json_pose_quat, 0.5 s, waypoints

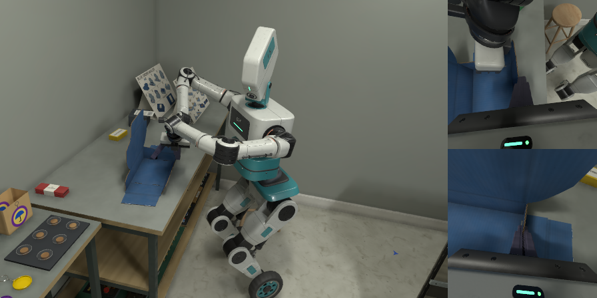R 500 -200 822, 50 -21 -84, -39 -92 0, 2. L 412 -67 880, -22 -45 -87, -91 40 2, 0. Base. Camera 790 1279 1663, -37 -81 -46, -92 37 9
{"right": {"position": [0.500, -0.200, 0.822], "rotation": [0.056, 0.940, -0.189, 0.278], "gripper": 0.002}, "left": {"position": [0.412, -0.067, 0.880], "rotation": [0.222, 0.529, -0.808, 0.134], "gripper": 0.000}, "base": [0.000, 0.000, 0.000]}

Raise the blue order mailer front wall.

{"right": {"position": [0.499, -0.202, 0.801], "rotation": [0.050, 0.948, -0.186, 0.253], "gripper": 0.000}, "left": {"position": [0.465, -0.092, 0.868], "rotation": [0.220, 0.530, -0.807, 0.139]}}
